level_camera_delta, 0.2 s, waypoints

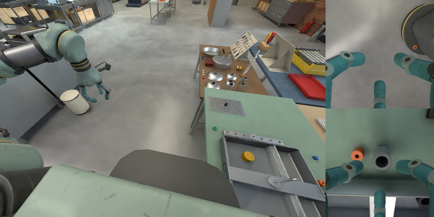R 762 557 4, -1 100 0, -65 0 -76, 52, tips 0 -34 146, 29 17 147, -29 17 147. L -301 370 377, 0 100 0, 98 0 -20, 46, tips 0 31 147, 27 -16 147, -27 -15 147. Base. Camera 660, 0 78 63, 100 0 0

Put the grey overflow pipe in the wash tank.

R508500495500503499501t500500501i500500500m500500500 L499500501500500500499t500500500i500500499m500500499 B500500500
